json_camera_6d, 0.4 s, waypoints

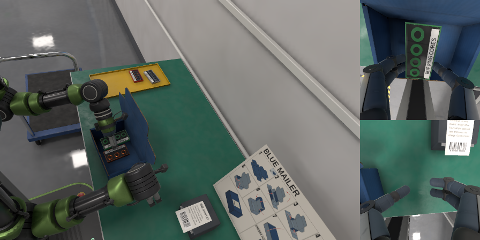R -102 251 790, 12 63 77, 48 64 -60, 36, tips 0 -27 129, 12 26 131, -12 26 131. L -282 84 925, -10 60 79, 50 72 -48, 51, tips 0 33 144, 12 -35 146, -12 -35 147. Base. Camera 913, 16 -62 -76
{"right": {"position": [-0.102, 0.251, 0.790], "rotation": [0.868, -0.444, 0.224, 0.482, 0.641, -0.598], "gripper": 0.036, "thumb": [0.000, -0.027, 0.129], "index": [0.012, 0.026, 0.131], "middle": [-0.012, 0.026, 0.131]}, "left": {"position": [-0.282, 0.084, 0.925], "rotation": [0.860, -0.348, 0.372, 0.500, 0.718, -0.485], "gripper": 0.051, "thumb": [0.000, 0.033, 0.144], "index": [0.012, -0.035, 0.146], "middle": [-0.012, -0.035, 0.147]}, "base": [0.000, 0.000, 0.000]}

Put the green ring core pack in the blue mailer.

{"right": {"position": [-0.102, 0.251, 0.790], "rotation": [0.868, -0.444, 0.224, 0.482, 0.640, -0.598], "gripper": 0.036, "thumb": [0.000, -0.028, 0.129], "index": [0.012, 0.026, 0.131], "middle": [-0.012, 0.026, 0.131]}, "left": {"position": [-0.284, 0.110, 0.949], "rotation": [0.861, -0.348, 0.372, 0.500, 0.718, -0.485], "gripper": 0.037, "thumb": [0.000, 0.021, 0.142], "index": [0.012, -0.027, 0.145], "middle": [-0.012, -0.024, 0.145]}, "base": [-0.001, 0.000, 0.000]}
